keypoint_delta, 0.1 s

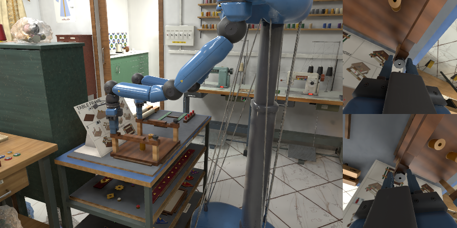R -196 498 1525, 0 100 0, 25 1 -97, 38. L -297 497 1286, 0 100 0, -9 0 -100, 38. Base. Camera 1436, 0 30 95, 100 0 0

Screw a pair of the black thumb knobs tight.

R499500500498499504504499495 L500500500501501495498501505 B500500500
